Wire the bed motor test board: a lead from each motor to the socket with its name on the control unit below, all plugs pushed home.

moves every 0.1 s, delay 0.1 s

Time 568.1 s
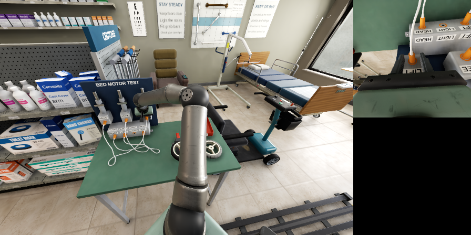C538 R444641417493591540402500483040e515556341

R503477480499500500500
R504472474
R505473470e509478472
R505477470e508480473
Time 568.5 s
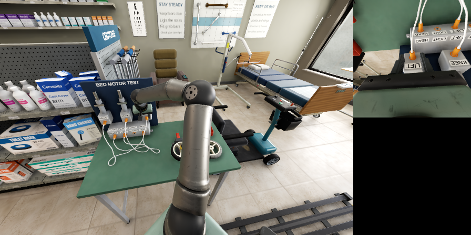C538 R446630406493592540402500482040e518547331

R504484477e505485478
R503490485e503490485
R502496493e502496493
hold
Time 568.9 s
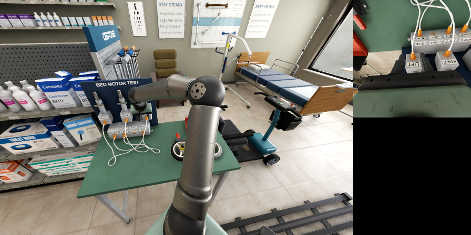C538 R447625399493592540402500482040e519543324

hold
hold
hold
hold
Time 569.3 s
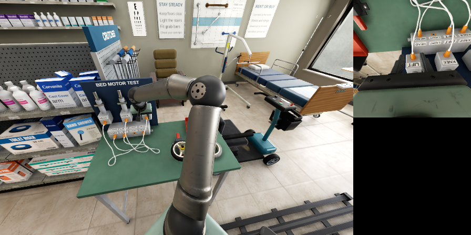C538 R447625399493592539402500482040e519543324

hold
hold
hold
hold
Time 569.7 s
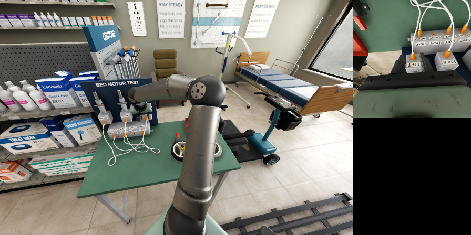C538 R447625399493592539402500483040e519543324

done
